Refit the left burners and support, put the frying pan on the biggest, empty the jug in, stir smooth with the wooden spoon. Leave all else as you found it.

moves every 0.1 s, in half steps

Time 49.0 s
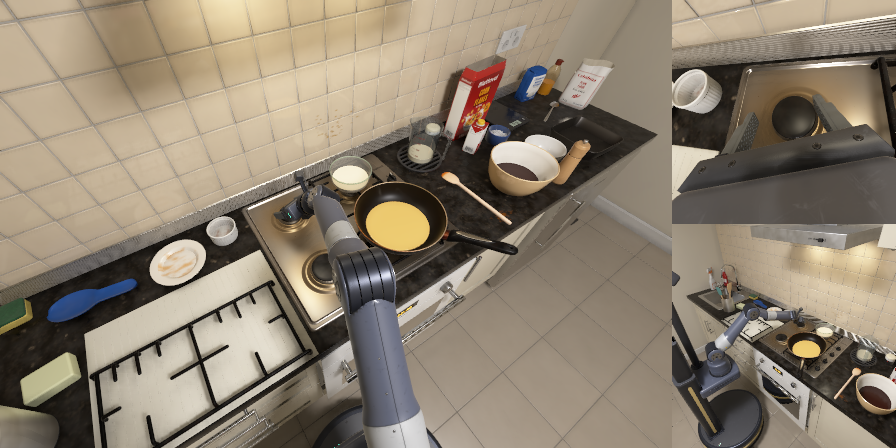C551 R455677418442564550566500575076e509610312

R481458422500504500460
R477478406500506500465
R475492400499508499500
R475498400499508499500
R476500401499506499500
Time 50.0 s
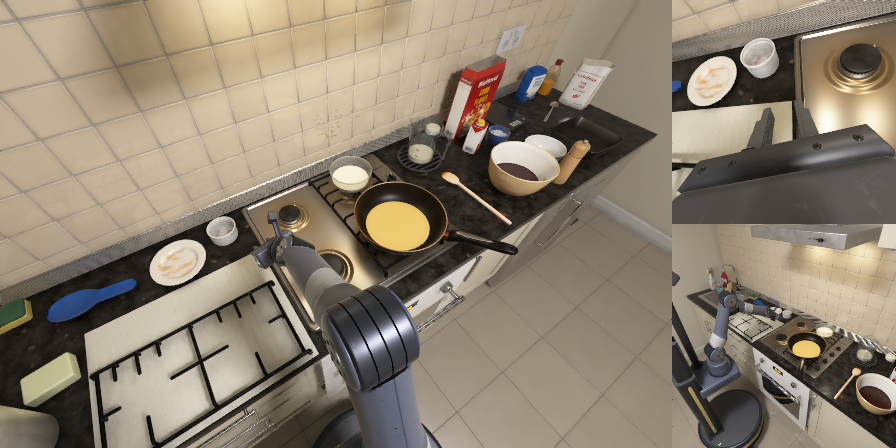C551 R443671374446562557573502568032e508586280

R481496422504508507500
R481498422504508504500
R482498421503506503500
R482500421500506500500
R482500424500506497500
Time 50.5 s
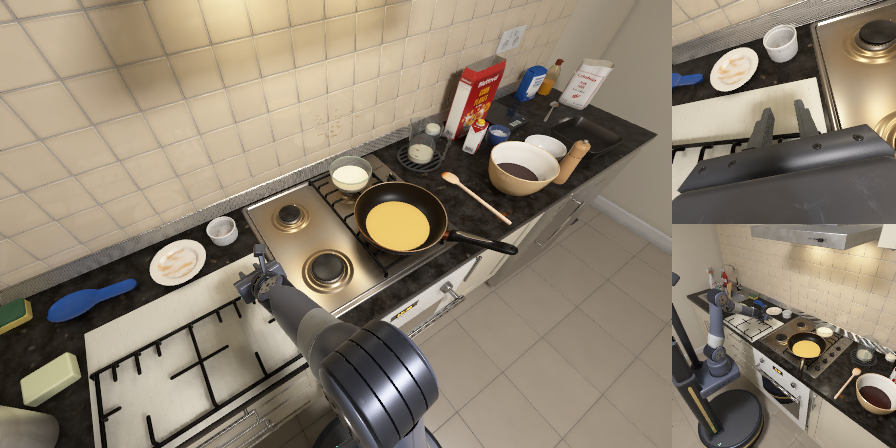C551 R437670352448559562578503562032e508581267

R482500424499506496500
R482500421496504493500
R483502422493504490500
R485504427491502492500
R485502435493502493500
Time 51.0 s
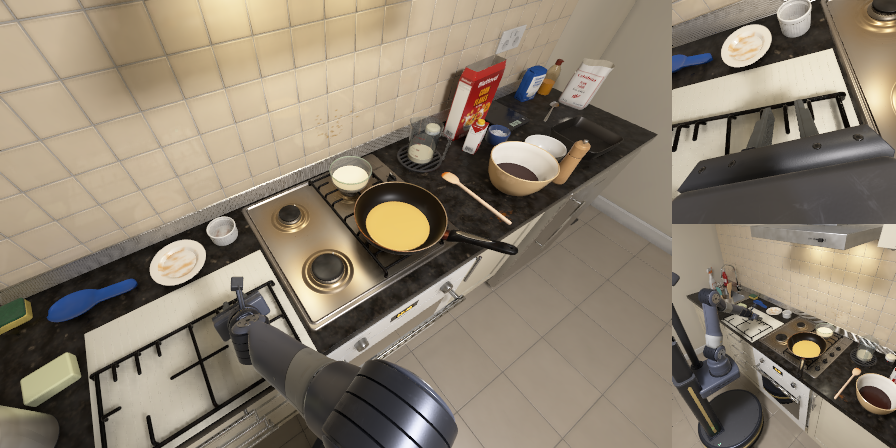C551 R432671331455564562581500559032e510578257

R486500442494502494500
R486500437497502497500
R482500421499504499500
R476500407499506499500
R475500400499508499500
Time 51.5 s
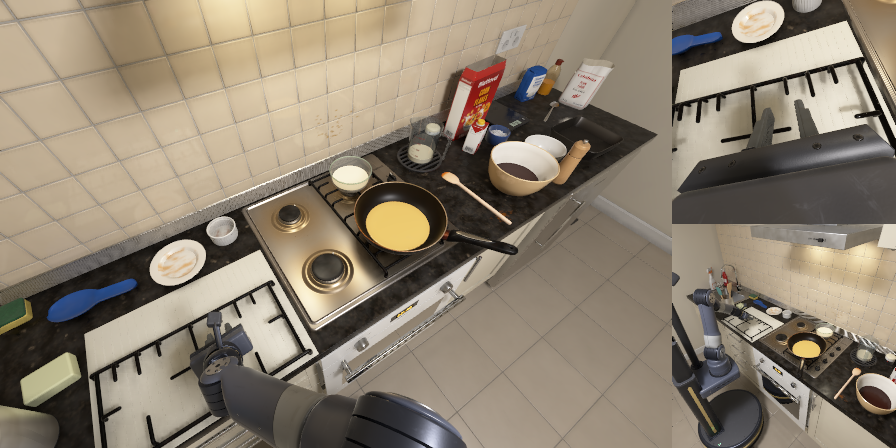C551 R427671310459568561583499556032e511577250

R477502406499506501500
R479510418499506501500
R485520438
R491530461
R497528483
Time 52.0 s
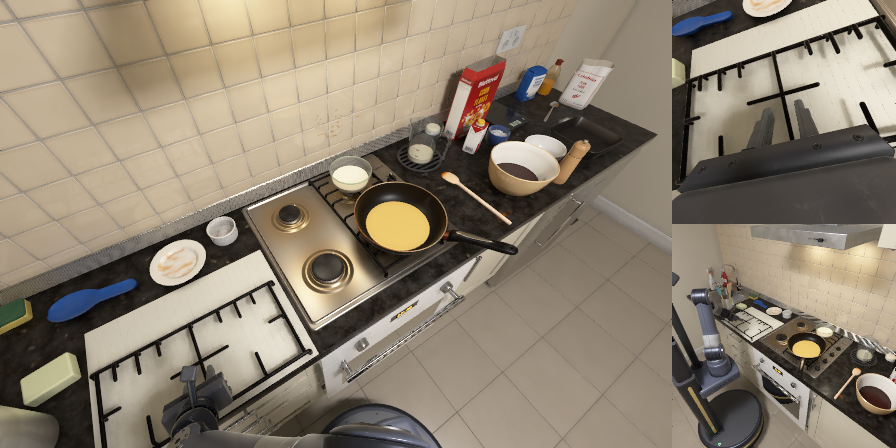C551 R422675290462568563585500552032e505578246

R500516494
hold
hold
hold
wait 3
R503498503
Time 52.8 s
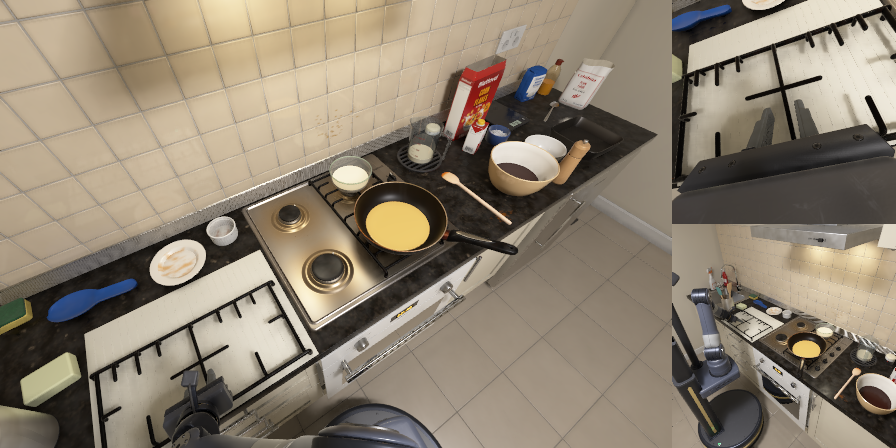C551 R422678290462568563585500552032e504579246

hold
R501500501
R501500501
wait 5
R496512510
R492524520500502500500
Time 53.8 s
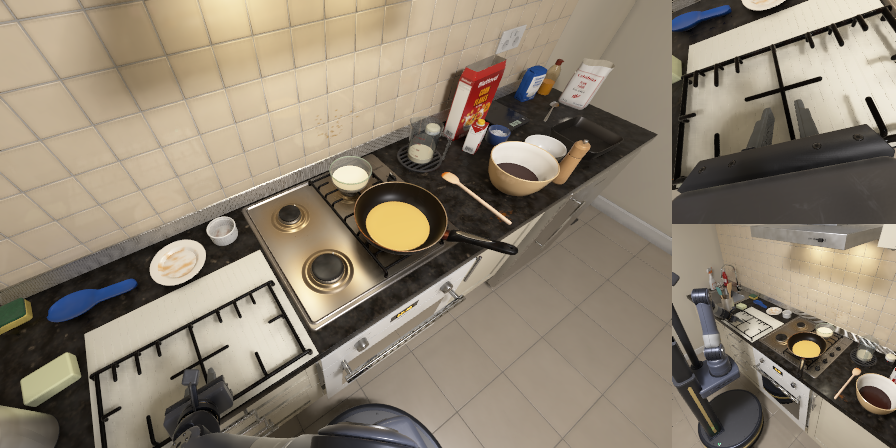C551 R421679291462568563585500552032e503579247

R486534528
R485538533
R486534528
R492524523
R493518516
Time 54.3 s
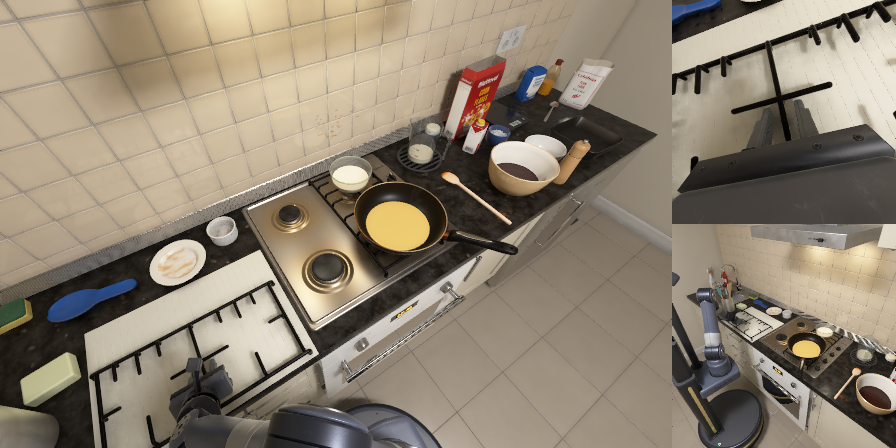C551 R417688298462568563586500552032e492583251

R496514513
R499506507
hold
hold
R503500500500500500468
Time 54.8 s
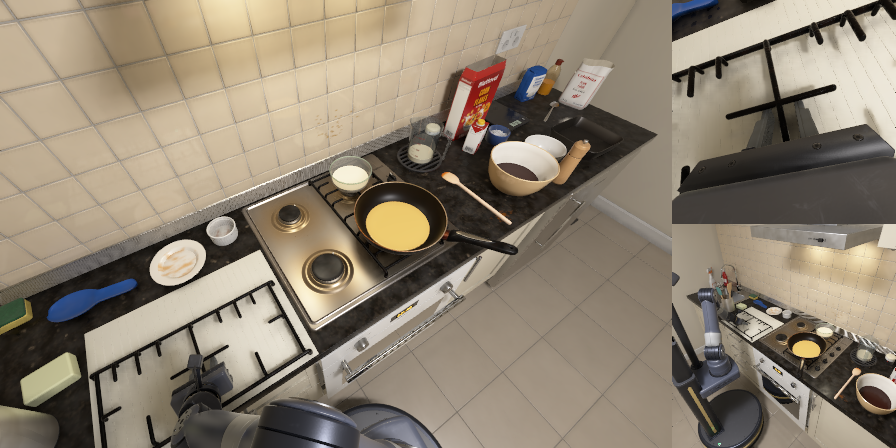C551 R416690300462568563586500552032e490584252

hold
hold
hold
hold
hold
hold
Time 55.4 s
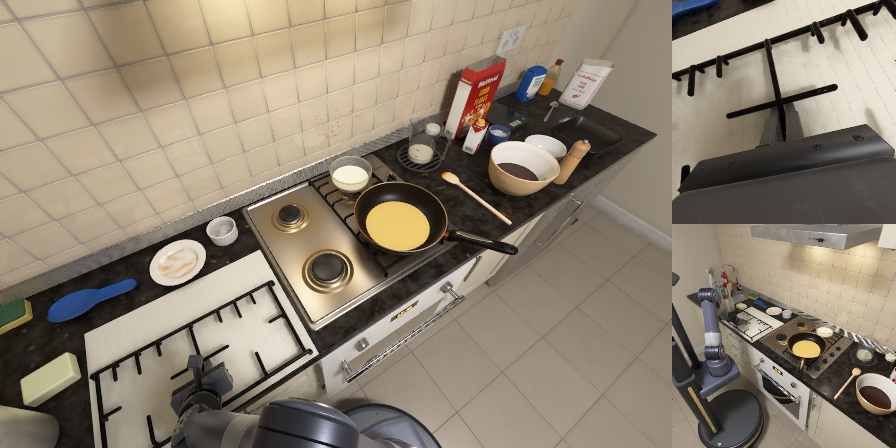C551 R416690300462568563585500552008e490584252

hold
R501482501
R503466503
R507448507501504501500
R516440510501508501500
R527454521503514503500
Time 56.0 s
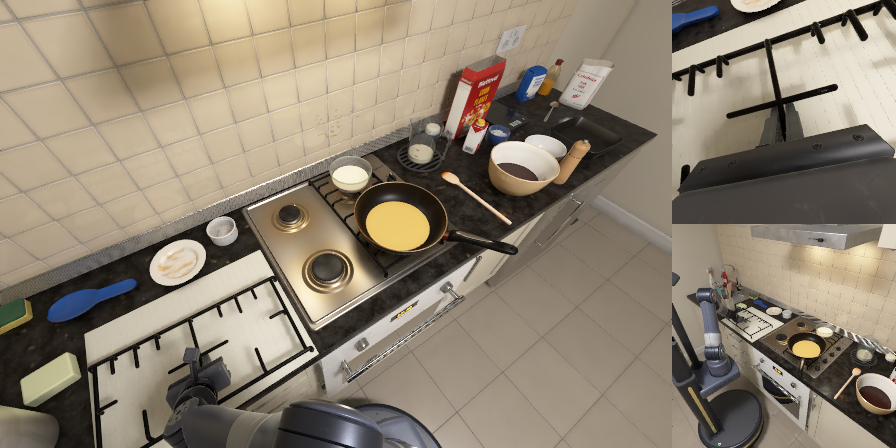C551 R418682301465569563587499549008e497581251

R539474532503520503500
R552488542501526501500
R559490549503530500500
R564492551503530500500
R564494551503532500500
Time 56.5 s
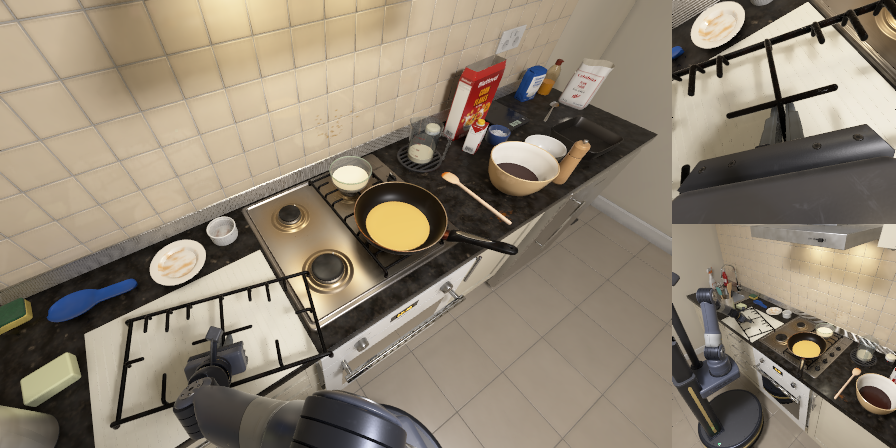C551 R432679313482569570597499526008e500580253

R563494550504532501500
R563494553503532500500
R563494553501532501500
R560494553503532500500
R560494556503532500500
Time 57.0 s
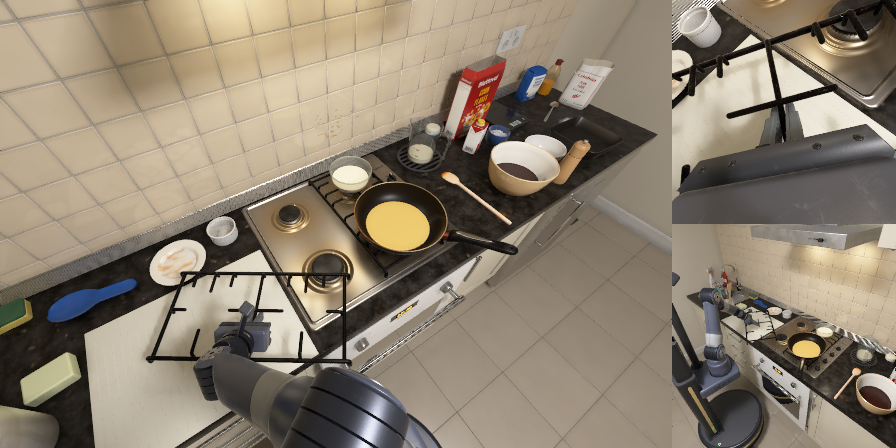C551 R448679328505569572600499494008e500581258

R556494554503530500500
R556492557503532500500
R553494554503532500500
R553494557503532500500
R550494557504530499500
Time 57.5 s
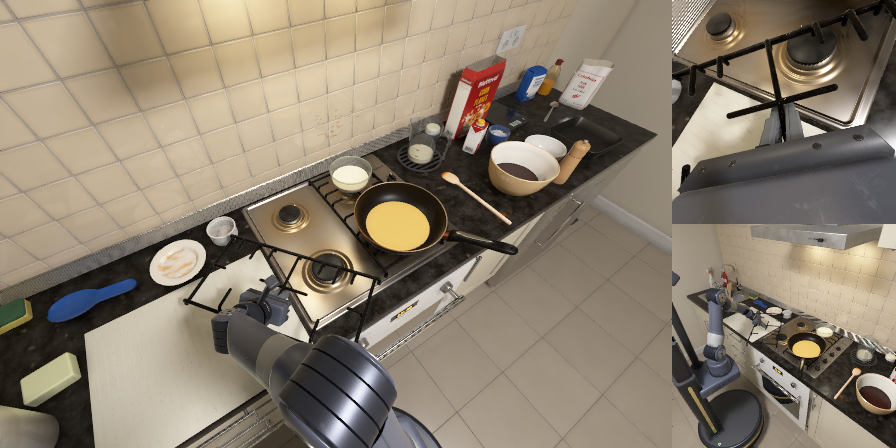C551 R463679344527569567593500463008e498583266

R550494557503530497500
R549494559501532499500
R549492559503532500500
R546492559503530500500
R533494566503530500500
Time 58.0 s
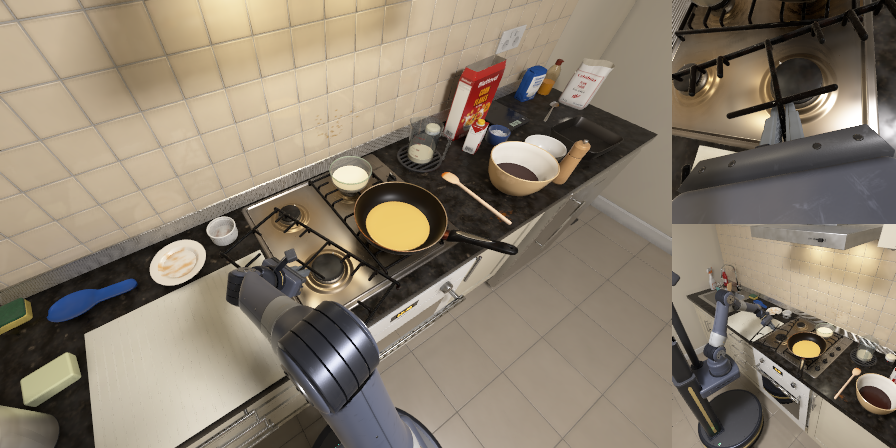C551 R476679360547569555577499436008e495589278

R519494575503530497500
R497494581503526497500
R480494584504522499500
R469494578504516499500
R466494573503514500500
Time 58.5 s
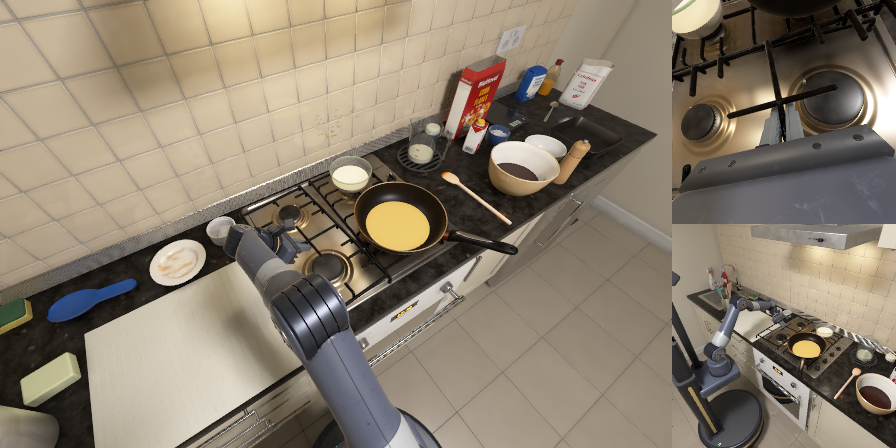C551 R475679382560569541558499418008e487605297

R478502560503510500500
R494512547503506500500
R505514530
R510512515504500499500
R509504506
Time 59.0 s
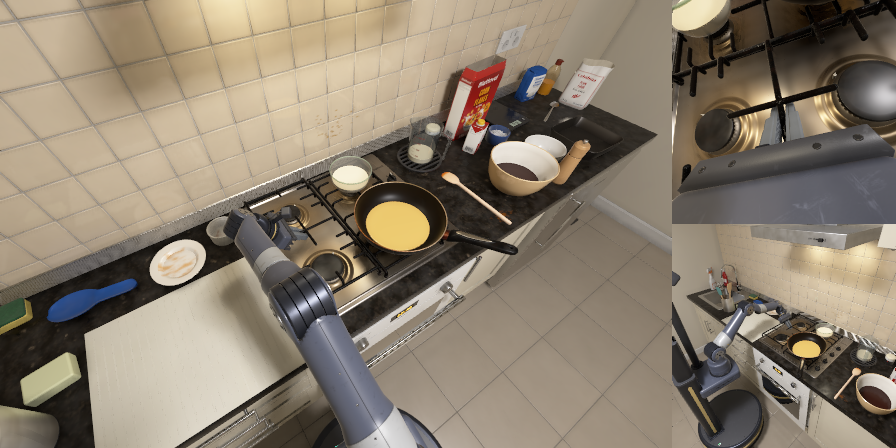C551 R473684393562569538553500415008e483617306

R503498500
hold
hold
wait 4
R501492496
hold
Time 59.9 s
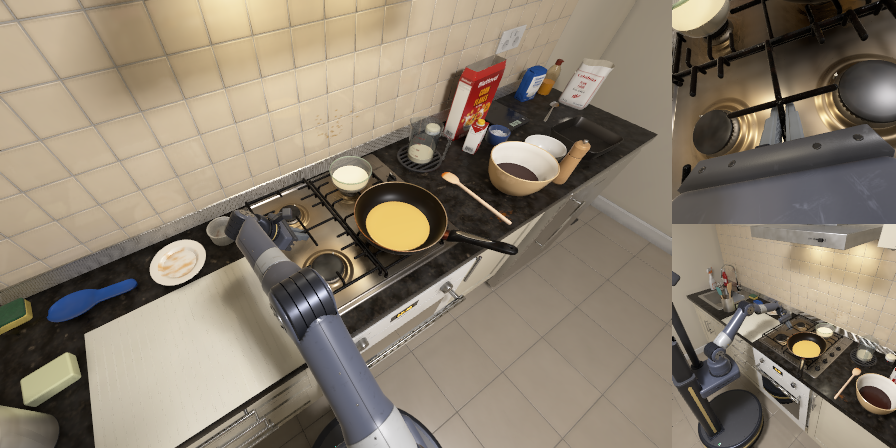C551 R473684393562568538552500415008e483617306

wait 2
R501494499
R504498499
R504500499
R501502499
R501502499
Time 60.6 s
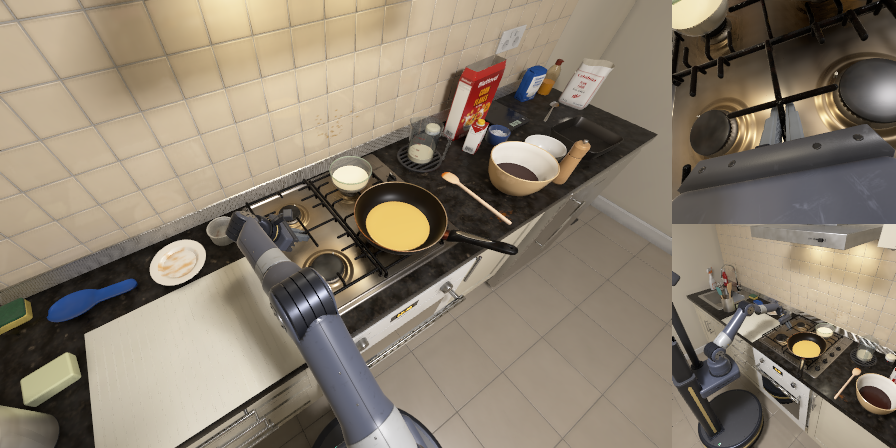C551 R473686393562569538552500415008e483617306

R501502499
R503500497
R501502496
R500502497
R501502499
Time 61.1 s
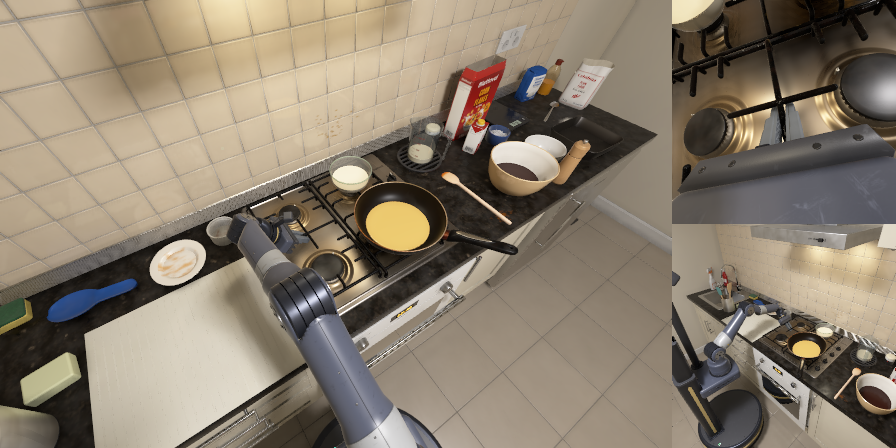C551 R473688393562568538553500415008e483618307

R501500499
R501500499
R500502497500498497500
R501502499
R501502499
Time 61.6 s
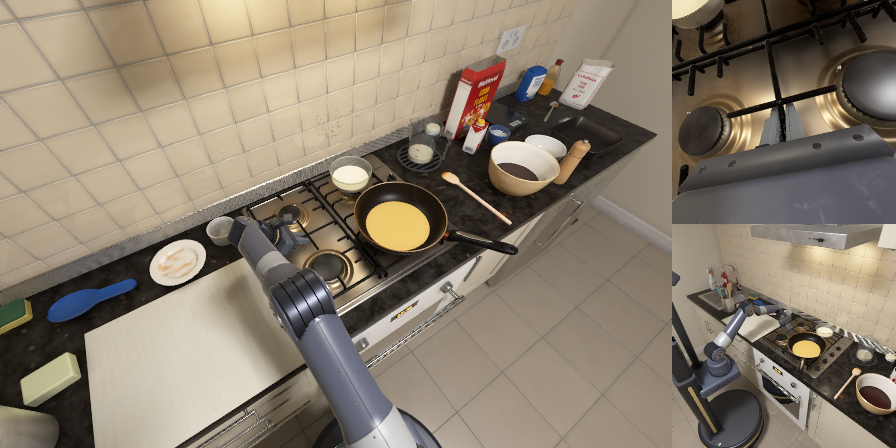C551 R473690393563568539553499415008e483619307

R501504499
R501506499
R501494499
hold
hold
hold
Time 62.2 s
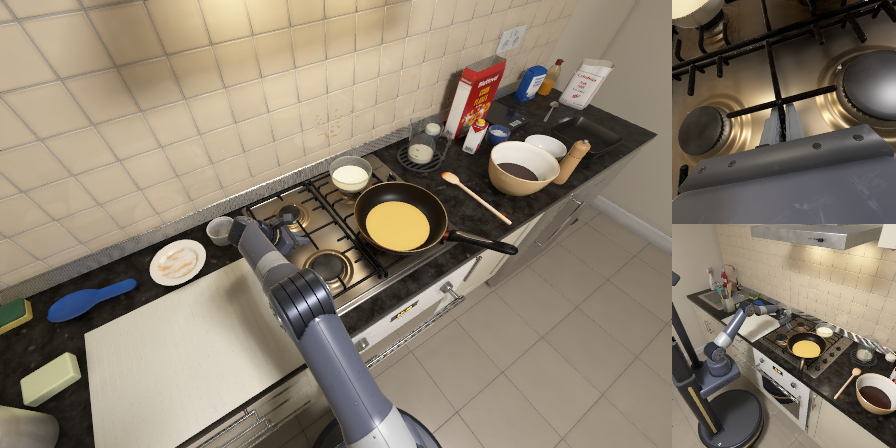C551 R473690393563568539553499415008e483619307

hold
hold
R501498499501500501524
hold
R503500497
hold
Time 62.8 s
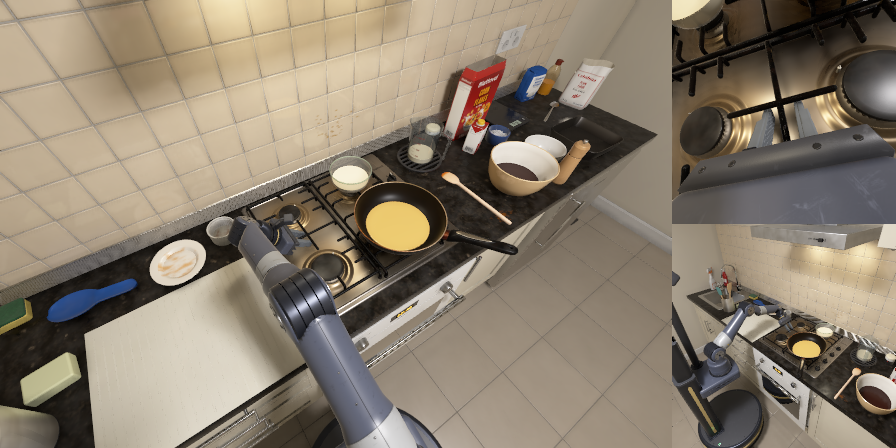C551 R473689393562568539553500415032e483619307

hold
R501500499
R494492494
R481478488
R471460481
R467446476
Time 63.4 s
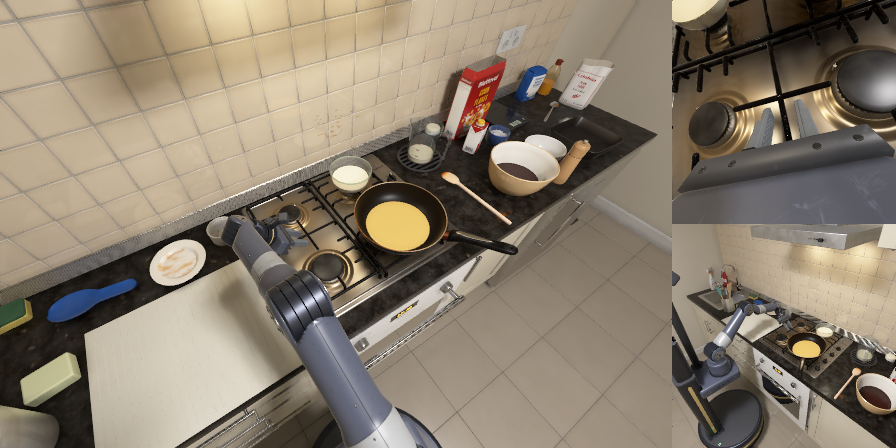C551 R470685391562568539553500415032e482617305

R477428481
R497410489
R521404495499498501530
R537408499497492500500
R551426499499482499500
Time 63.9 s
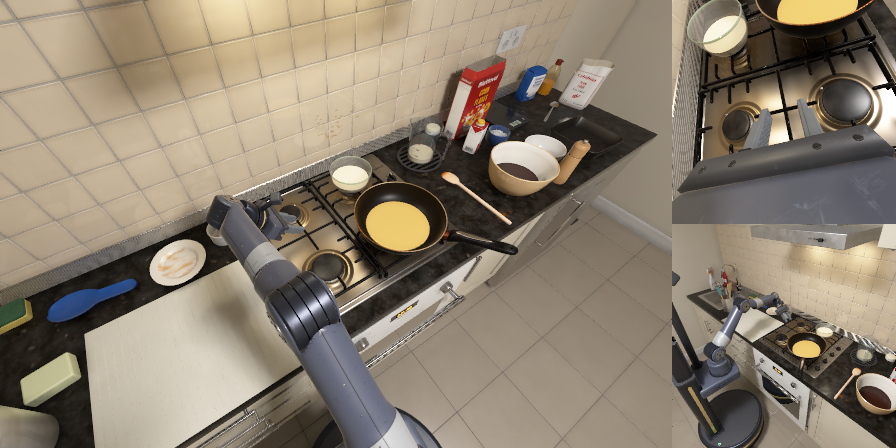C551 R470662388561568540556499417044e486608299

R564458498500472500500
R574482499499466501500
R576494499497462500500
R576498496497460500500
R575498495497462500500
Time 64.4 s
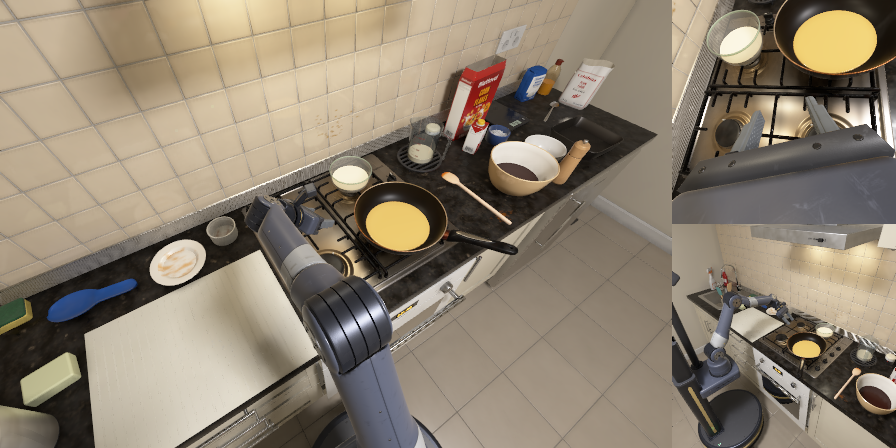C551 R489657388545569557579498439062e503590286

R576500496496462501500
R575500495497462503500
R575498495499462501500
R575498495499462501500
R568500496499464501500
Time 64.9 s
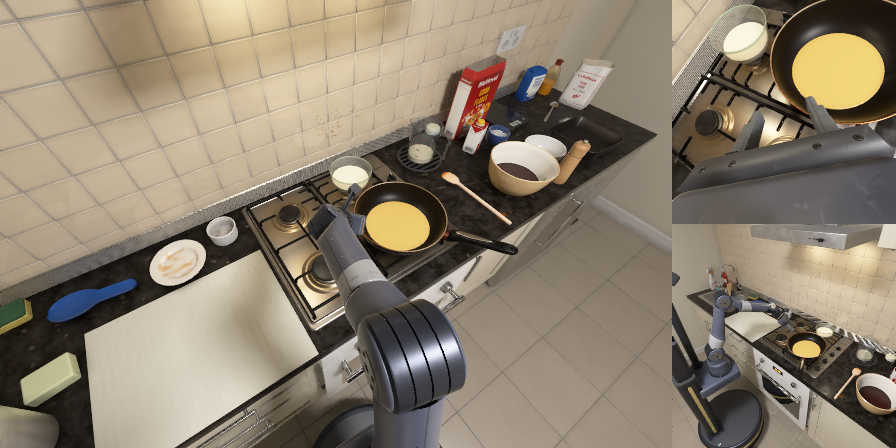C551 R510657388522570567596498471062e519581274

R561498495500468500500
R547496498506478494500
R528496500514492491500
R516496501518496493500
R514494503520496494500
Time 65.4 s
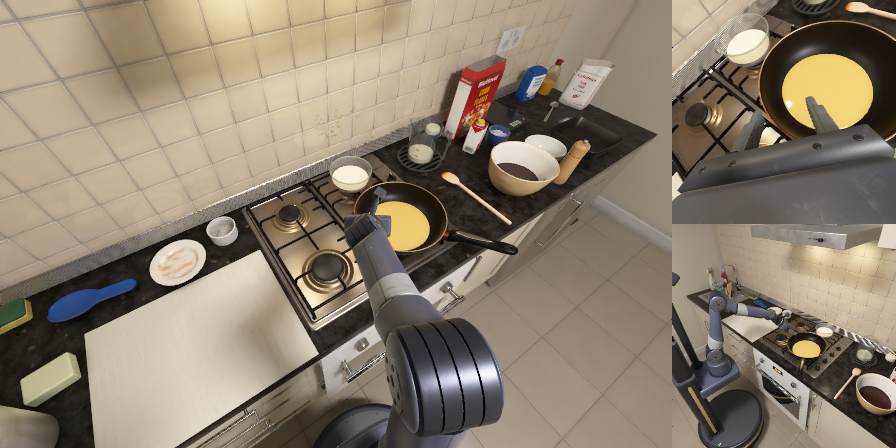C551 R520656387513564576599495488062e524579269

R514494503518494496500
R513496501518492498500
R513496501516492501500
R511496500513490504500
R508494500510488504500
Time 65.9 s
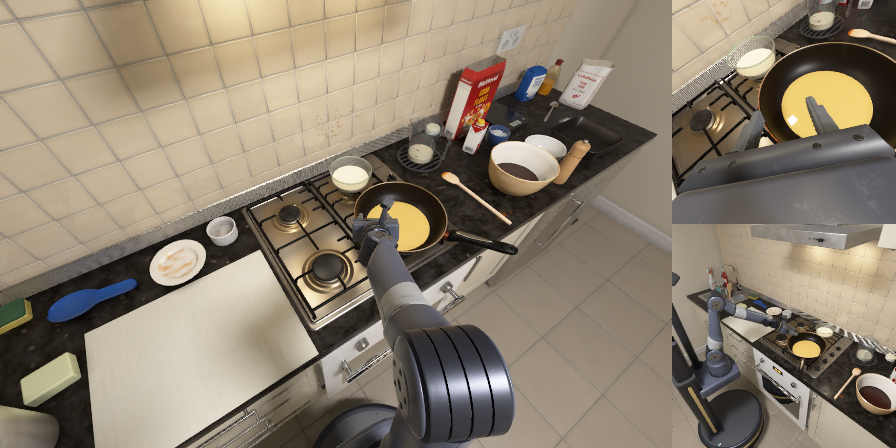C551 R524655388508551586600496494062e526579268

R507494501507488504500
R508502497501488504500
R511508494497488506500
R511502497497488506500
R508496500494488506500
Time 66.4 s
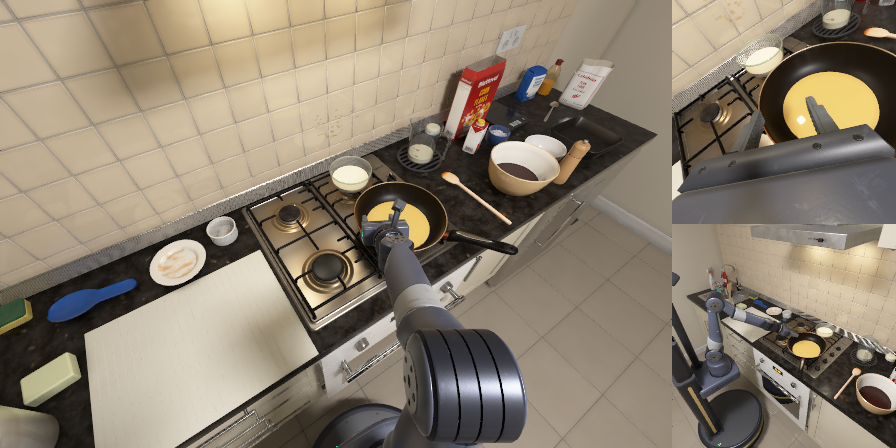C551 R526656388495549587600500506062e528579268

R510498498490488504500
R514504494484490502500
R514506494482492499500
R515504496482496496500
R515504496480498495500
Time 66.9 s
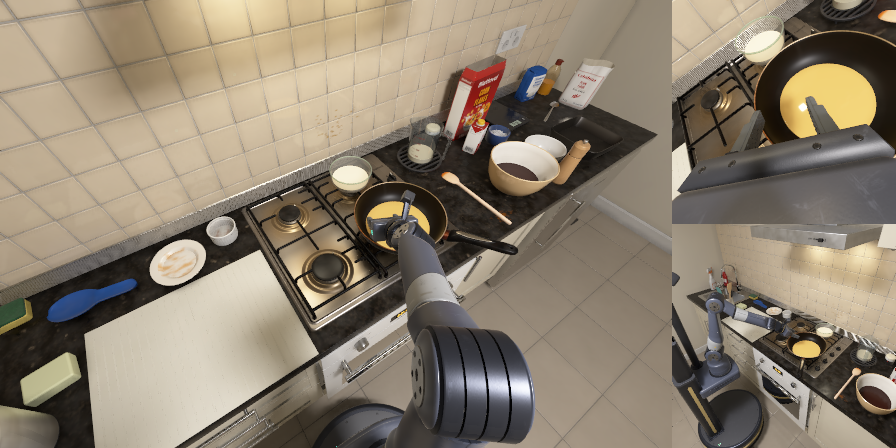C551 R530656387488561579599502514062e530579268

R517504494480498492500
R517504494481500490500
R518502495487498493500
R521500495493494496500
R538500495496484499500
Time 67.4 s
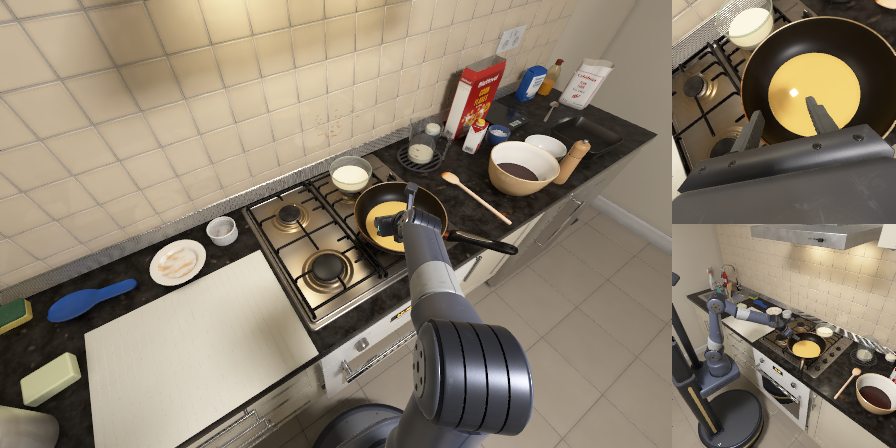C551 R534657386490572569599498516062e531579270

R554500494497472500500
R565500493497466500500
R569498492499462501500
R573498490499460501500
R573498490500462500500
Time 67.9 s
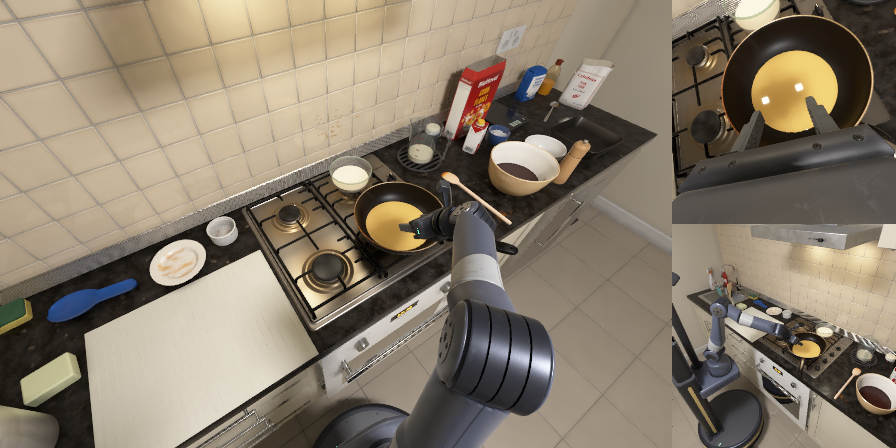C551 R552657384469574560588499547062e541583276

R573500490500462500500
R573500490499462501500
R575500489499462501500
R575500489497462500500
R572498489497462500500
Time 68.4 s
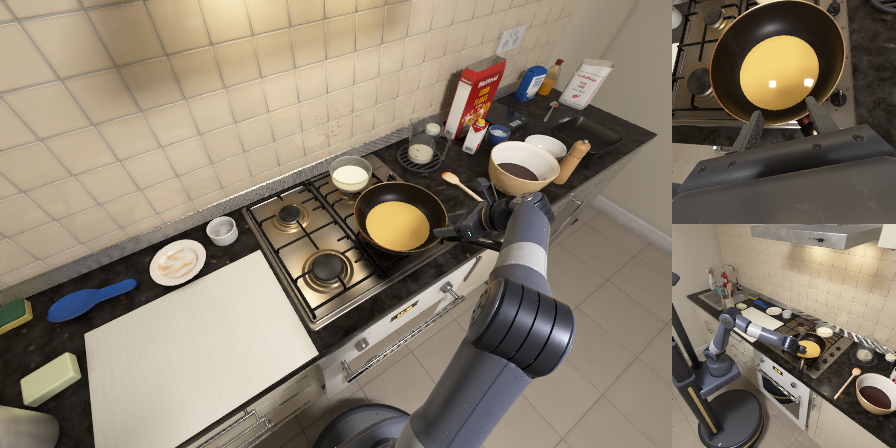C551 R573657381450574545566499575062e557592287

R566500489499466501500
R549500489499474501500
R532500492500482500500
R515500496
R504498499500498500500
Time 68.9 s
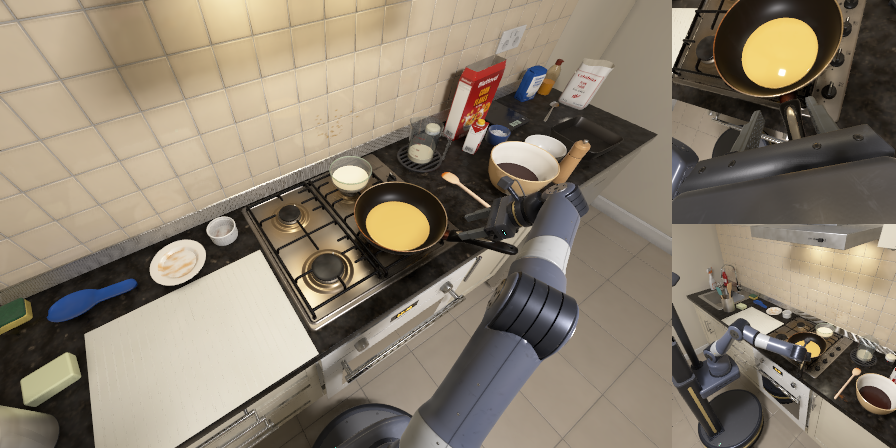C551 R585657379442575532548500588062e568603295

hold
hold
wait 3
R496500499
R494500500
hold
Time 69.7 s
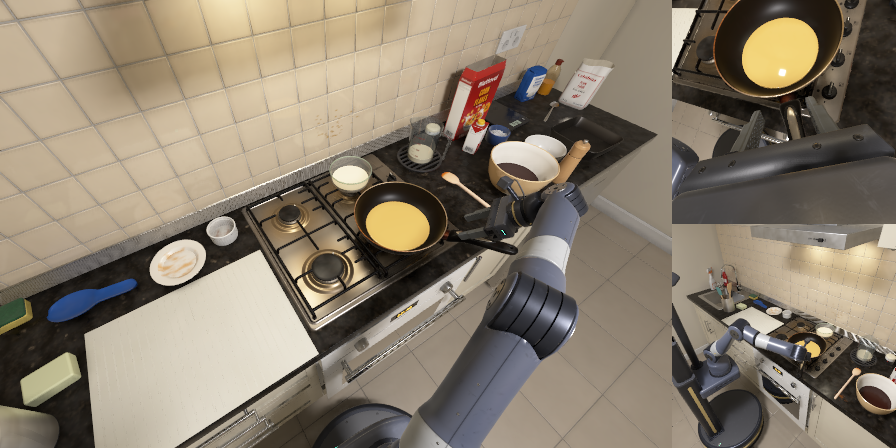C551 R585657380442575532548500588062e568603295

R499498499
hold
R499500499
R493514504
R487530510
R483540514500498500500
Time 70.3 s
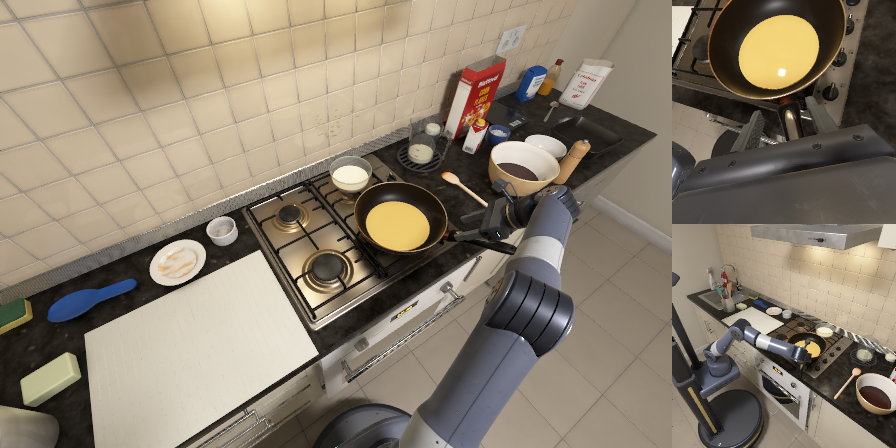C551 R583662381441575532548500588062e568603296

R482542513
R486538509
R493530504
R496524501
R494522500
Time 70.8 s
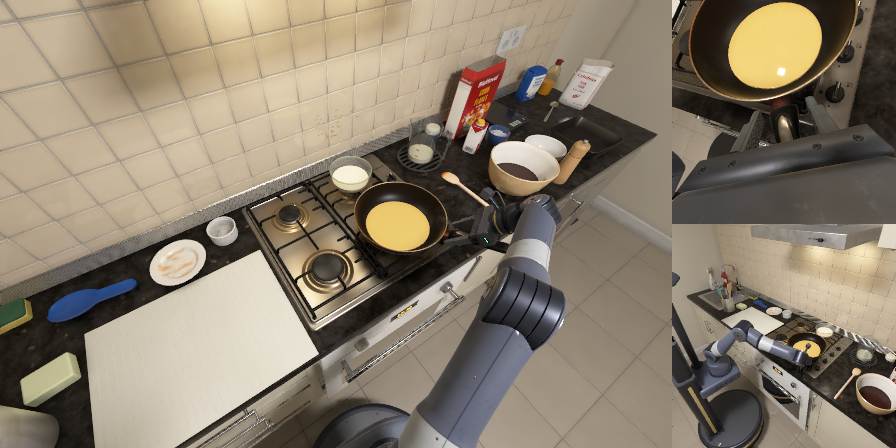C551 R580671384441575532548500588062e568606299

R496514499
hold
hold
R499498499500500500460
R499498499500500500460
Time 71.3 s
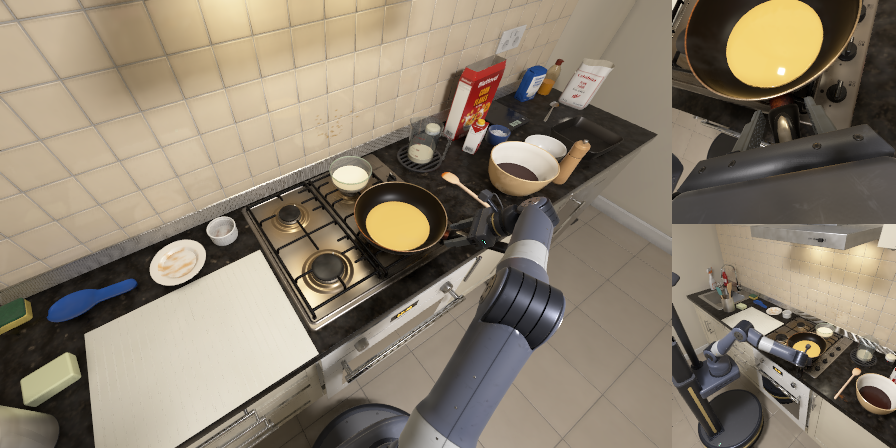C551 R580672384441574532548500588054e568606299

R499498499500500500460
R499498499500500500460
R500498500500500500460
hold
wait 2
R499484499
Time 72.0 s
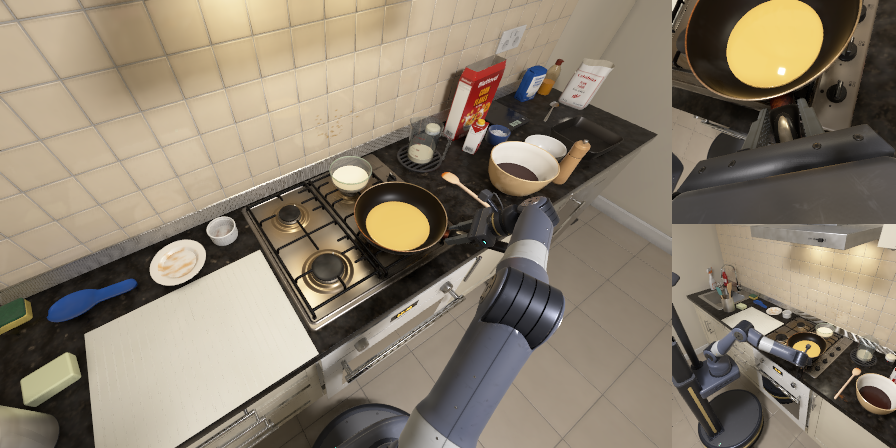C551 R580672384441575531547501588041e568606299

R499468499
R499450499500500500500
R494440497
R484442493506498508500
R474450483506496508500
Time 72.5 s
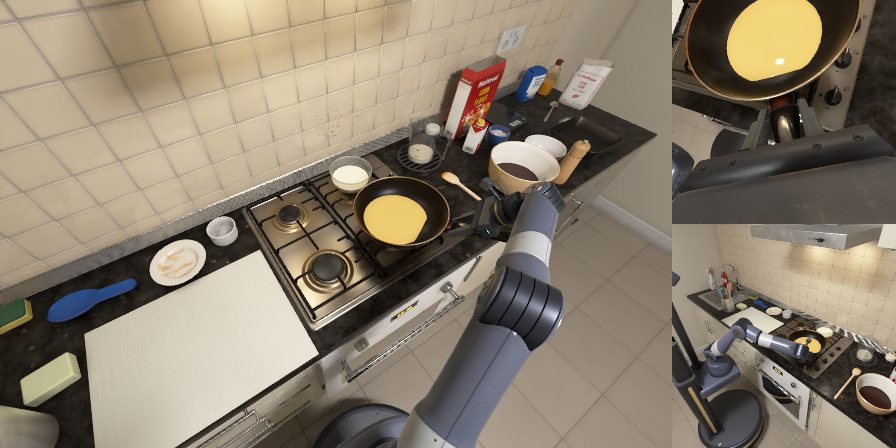C551 R579662383444577529547501588041e565603297

R457464475506494508500
R442478468506492511500
R430490466506490514500
R426490464506488511500
R426490461503488508500
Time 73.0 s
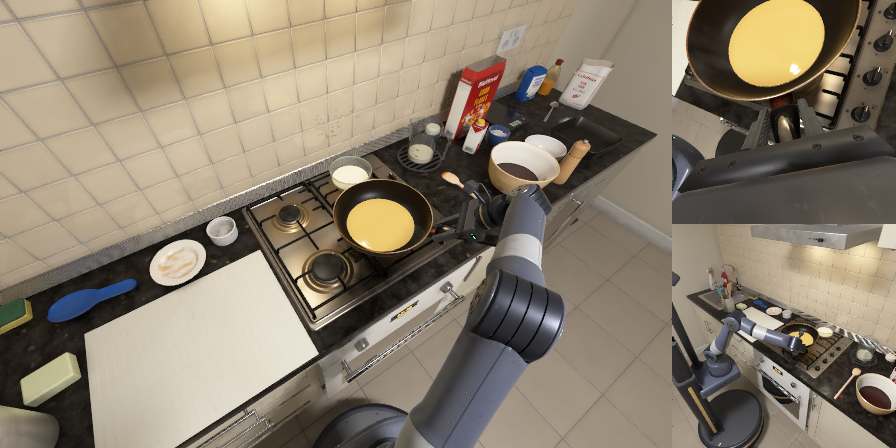C551 R564659376440576526540500592041e556594290

R426490461503488508500
R426492461504490510500
R427492463504490510500
R426490461503488508500
R430490463502488510500
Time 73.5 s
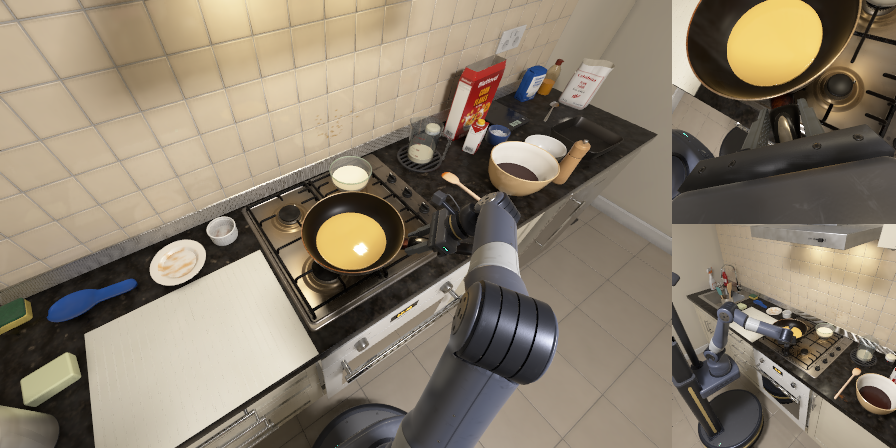C551 R543659366438576520530500595041e546586282

R433494466502490510500
R442498468503492508500
R457508475503494508500
R470518482502496510500
R484522490
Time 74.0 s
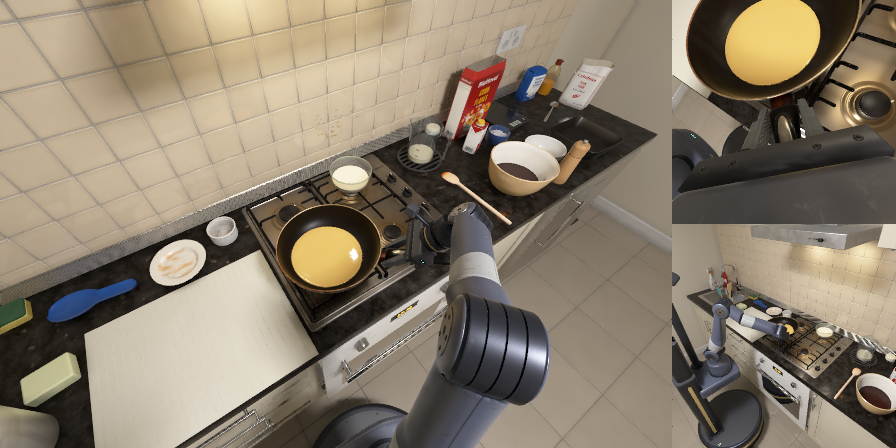C551 R529662359437576515523500597041e540583277

R494518494
R500506497
hold
R499492499503500511500
R499492499
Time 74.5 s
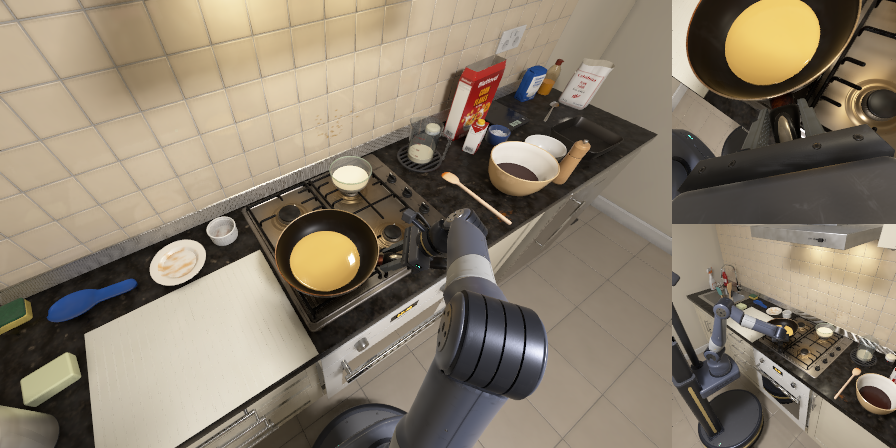C551 R528666358436576515523500597041e540583279

hold
R501492499502500510500
hold
hold
hold
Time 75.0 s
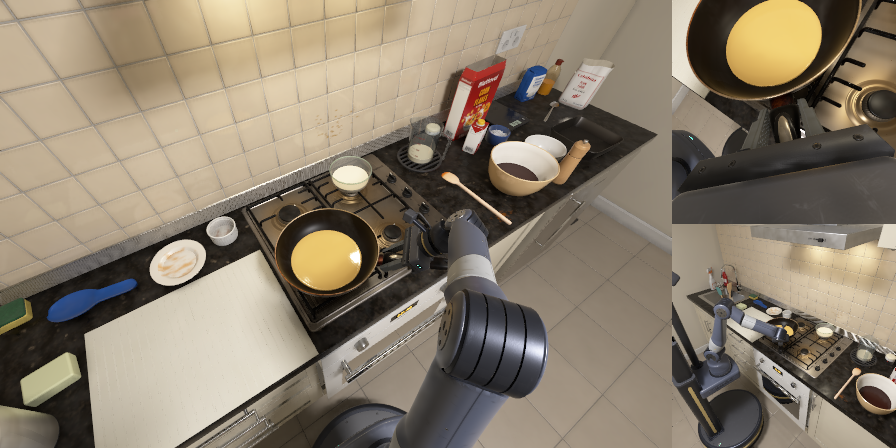C551 R529666358436575515523500597041e541584279

R499496499
R499500499
R500502497502500510500
R500502497
R500500497
